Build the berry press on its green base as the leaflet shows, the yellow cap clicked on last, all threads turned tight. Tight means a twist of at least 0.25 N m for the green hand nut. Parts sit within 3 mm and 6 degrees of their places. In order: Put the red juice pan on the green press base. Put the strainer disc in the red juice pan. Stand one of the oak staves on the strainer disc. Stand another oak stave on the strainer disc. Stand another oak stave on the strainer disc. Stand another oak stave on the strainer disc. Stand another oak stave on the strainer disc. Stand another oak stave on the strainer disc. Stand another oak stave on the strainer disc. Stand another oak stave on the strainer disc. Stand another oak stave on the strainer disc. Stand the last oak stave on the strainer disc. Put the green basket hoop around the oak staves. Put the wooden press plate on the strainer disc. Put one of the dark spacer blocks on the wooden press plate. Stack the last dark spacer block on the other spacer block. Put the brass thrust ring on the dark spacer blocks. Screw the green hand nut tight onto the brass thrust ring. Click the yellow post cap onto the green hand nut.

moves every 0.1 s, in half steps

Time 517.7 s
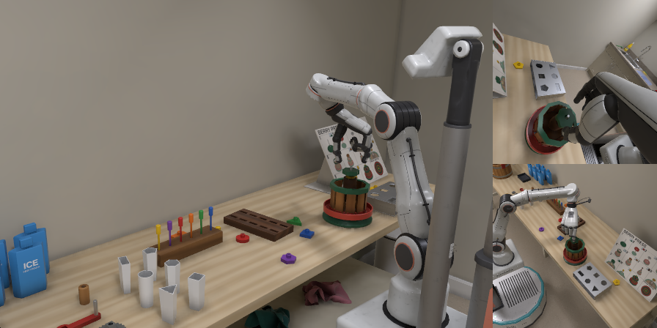C517 R600626686501600502600499505045t521520676i521612678m509562606r486557594l469556583e605568582

hold
Rl501499501
hold
Rt500496501i501506501m499500507
Rt500484502i505519502m498508533
Rt500473500i508525501m498542562
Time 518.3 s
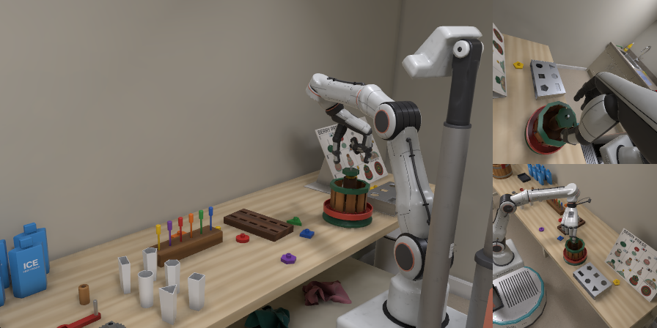C517 R600626686501600502600499505056t521514678i523621679m507561618r486557594l470555584e605568582

R502498498t501472498i507523499m501574560
Rt501480497i504516497m502568534
Ri505510498m501546508
Rt500497499m501521500
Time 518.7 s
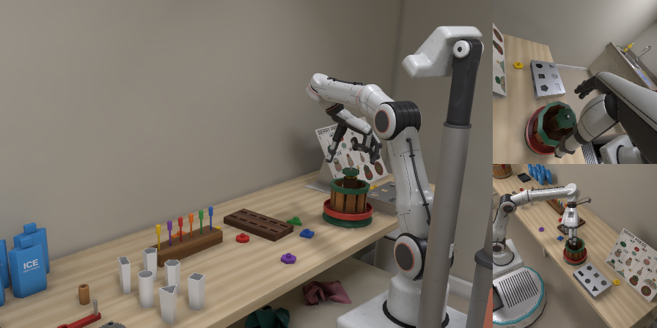C517 R601626686501600502600499505136t522484675i532648677m509643678r486557594l470555584e605568582

hold
hold
hold
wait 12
R492482497500496500500t500508502i500495501m500497500
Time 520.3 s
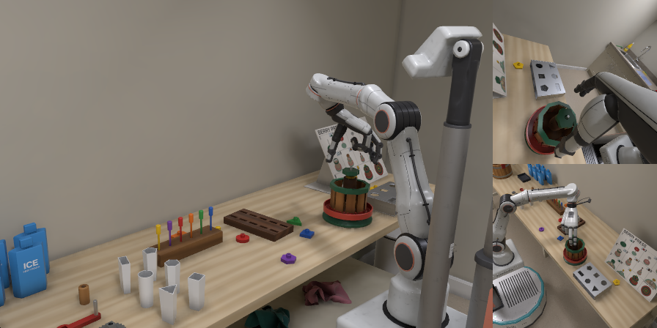C517 R601626686501600502600499505136t522484675i534649677m509649678r486557594l470555584e605568582

R483468493500490500500t500514502i500489501m500492500
R462480487500478500500t500516501i500486500m500487500
R444504482500470500500t500512500i500488500m500487500
R433518478500464500500t499510499i500489500m500488500
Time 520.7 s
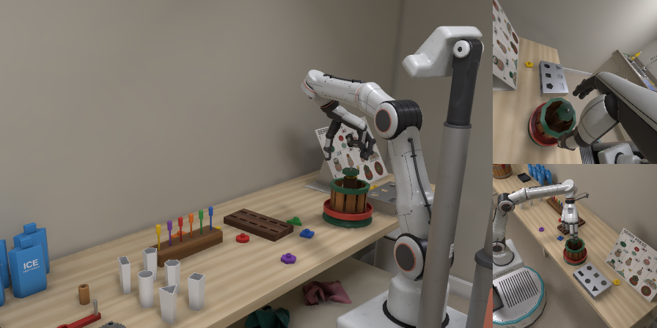C517 R593623684501600501598499520112t522502677i534633678m509636678r486557594l470555584e604566578

R433518478502462500500t499512500i500487500m500488500
R431516479502462500500t500514500i500488500m500488500
R431516479500464500500t500513500i500488500m500488500
R431518479500462502500t500510500i500488500m500488500
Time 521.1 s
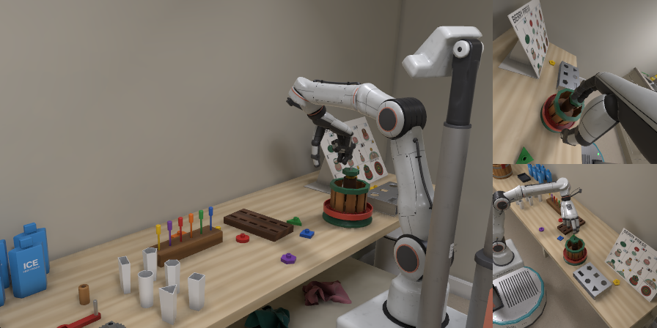C517 R579626680502600502590498543085t521515677i534619678m509623678r486557594l470555584e604564570

R433518480502462502500t500509500i500488500m500488500
R431516479502462502500t500509500i500488500m500488500
R431516479500462502500t500509500i500488500m500488500
R433516480500464502500t500509500i500494500m500488500
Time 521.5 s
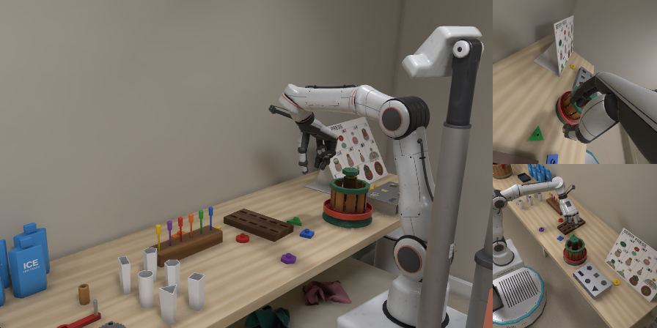C517 R562631676501600502572498570054t521529677i534602678m509605678r486557594l470555584e604563565

R433516480502462502500t500508500i500495500m500495500
R433516480502462502500t500503500i500497500m500495500
R431518479500462502500t500503500
R433518480500462502500t501505499i500497499m500496499r500500499l500500499
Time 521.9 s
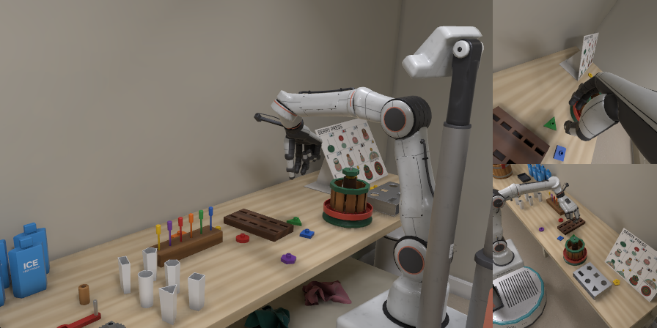C517 R547635671501600502549498587040t521535677i534596678m509597678r486557594l470555584e604562562

R431516479500462502500t500501500i500499500m500499500r499500500l500500501
R433516480500462502500r499500500
R432518482500462502500r500500501l500500501
R430516481501462504500i500501500r501500500
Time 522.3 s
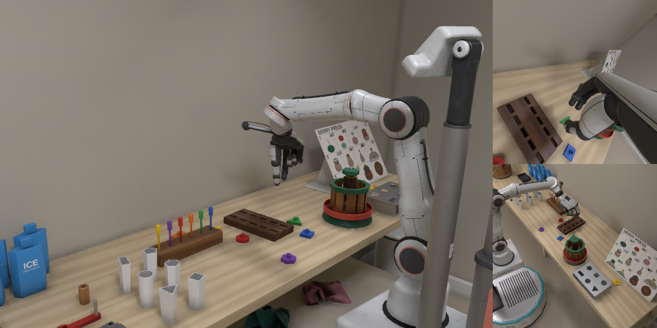C517 R534639668501600501526499597038t521537677i534596678m509596678r485557594l470555585e603562561

R432516482501464504500
R433516480500462502500
R430518481500462502500
R432518482500462502500
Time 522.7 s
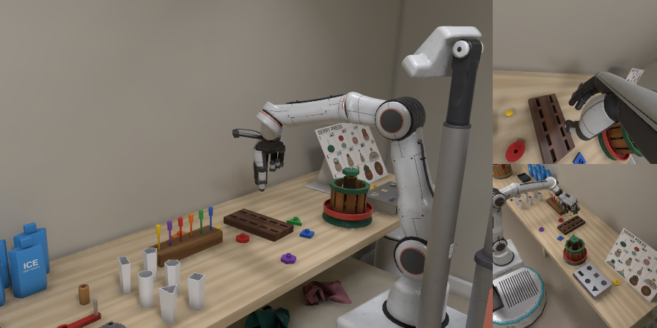C517 R516643663501600501495499600039t521536677i534596678m509596678r486557594l469555585e600563562

R431518479500462502500
R432516482501462504500
R432516482499462504500
R432516482499462504500
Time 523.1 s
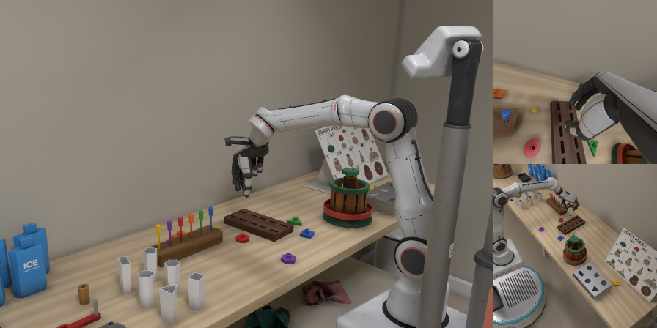C517 R503647659501600501470499595039t521536677i534596678m509596678r486557594l469555585e596564564

R430520481500462502500
R432538484500462502500
R438558485500466502500
R455578488499476504500
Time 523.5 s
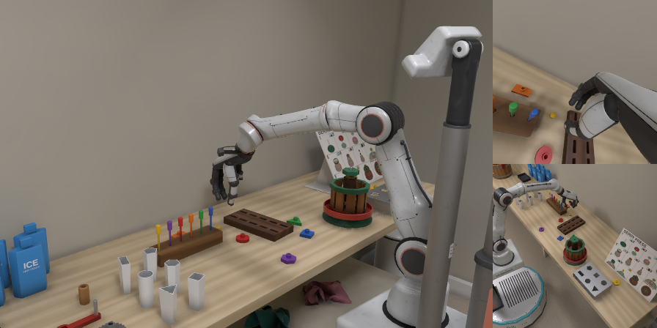C517 R486656655501600500442501582039t521536677i534596678m509596678r486557594l470555585e589568569

R473584493501486504500
R488574498499492504500
R498550500
R504526501
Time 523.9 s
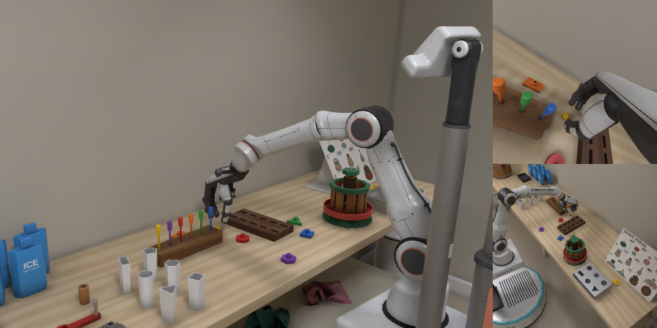C517 R482670653500600500436500577039t521536677i534596678m509596678r486557594l470555585e585571572

hold
hold
hold
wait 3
R504498501
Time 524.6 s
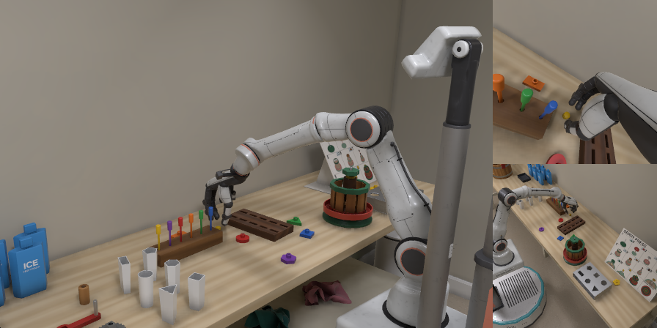C517 R482672653500600500436500577039t521536677i534596678m509596678r486557594l470555585e585571572

hold
hold
hold
R500516500
R498534500502498500500
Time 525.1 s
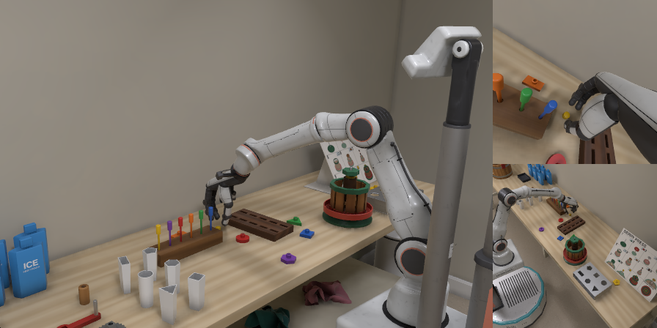C517 R482673654499600500436500577039t521536677i534596678m509596678r486557594l470555585e584571572

R498538500
R500528500
R502514498500500500500
R502504498
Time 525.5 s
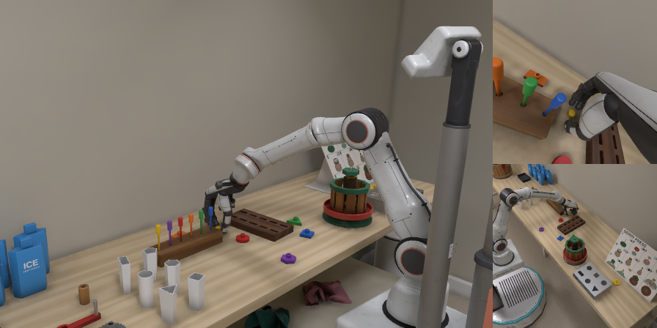C517 R482680654500600500436500577039t521536677i534596678m509596678r486557594l470555585e582572574

hold
Rt500501500
Rt500503500i500498500m500497500
R502498500t500505500i500495500m500495500
Rm500495500
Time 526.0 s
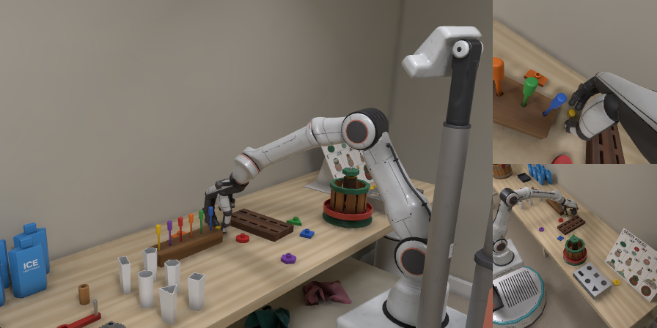C517 R482680654500600500436500577037t521537677i534595678m509595678r486557594l470555585e582572574

Rt500505500i500495500m500495500
Rt500505500i500495500m500495500
Ri500495500m500495500
Rt500505500i500495500m500495500
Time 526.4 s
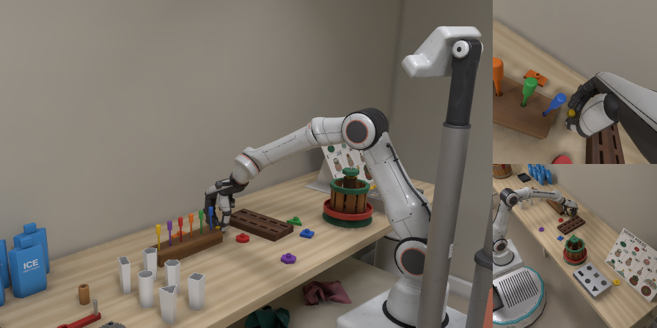C517 R482680654500600500436500577024t521543677i534589678m509588678r486557594l470555585e582572574

R502498498t500505500i500495500m500495500
Rt500505500i500495500m500495500
Rt500505500i500495500m500495500
R502498500t500501500i500499500m500495500
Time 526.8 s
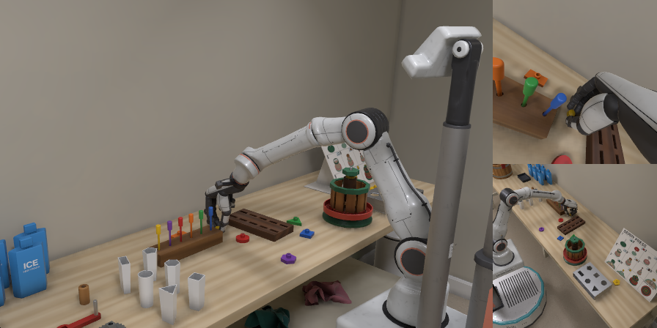C517 R482680654500600500436500577013t521548677i534583678m509581678r486557594l470555585e582572574

R502498500t500503499i500499499m500499499
Rt501506498i499497499m500499499r499500497l501501497
Ri499498499r500500496l501501496
Ri499497499m500498499r500500496
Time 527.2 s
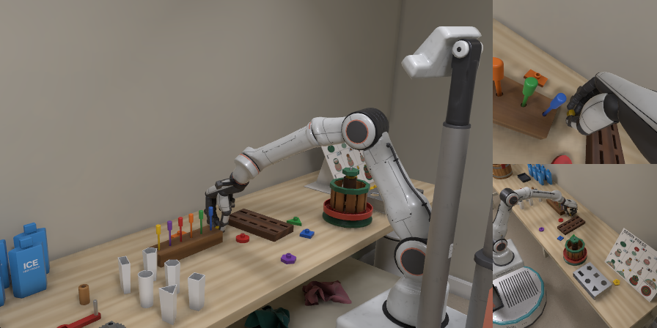C517 R482680654500600500436500577012t521549677i534582678m509581678r486557592l470556582e582572574

R502494500t500505499r500500496l500500496
R502474498r500501497l500501497
R506450499
R524426504r500501498
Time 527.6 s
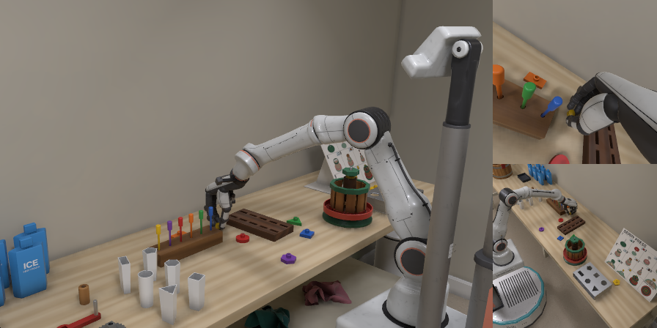C517 R482675654500600501436499577012t521549677i534582678m509581678r486558588l470557579e584571573

R547420512
R576430520
R595450523m500497499r499501499l500500499
R605460527
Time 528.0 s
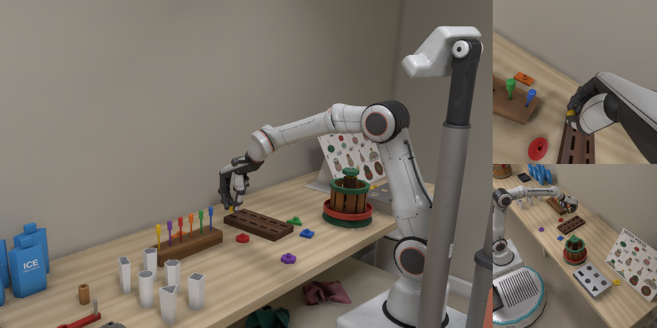C517 R497661657499600501436499577012t521549677i534582678m509581678r486558586l470557578e595565568

R605460527r500501499
R605462527l501500499
R605462527
R607462527
